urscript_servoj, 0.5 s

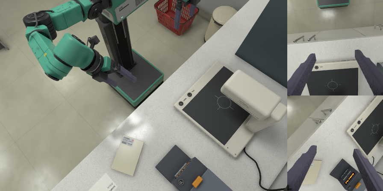R joints -14 109 29 75 -53 91 -135, 453 -355 1173, 31 35 -88, 66 59 46, 75. L joints 138 9 -104 75 137 -98 63, 438 -5 1194, 0 0 -100, 0 100 0, 80. Torso joints 758. Camera 751 -511 1777, -31 25 -92, 71 70 -5
servoj([-0.2437, 1.8954, 0.4975, 1.3049, -0.9231, 1.5807, -2.3538]) # right
rq_move(16) # right
servoj([2.4152, 0.1627, -1.8184, 1.3150, 2.3929, -1.7137, 1.1065]) # left
rq_move(0) # left
set_torso([0.758])

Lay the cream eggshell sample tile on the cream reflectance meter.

servoj([-0.3810, 1.7736, 0.4180, 1.3012, -0.7292, 1.0981, -1.7024]) # right
rq_move(29) # right
servoj([2.4156, 0.1640, -1.8185, 1.3160, 2.3932, -1.7141, 1.1063]) # left
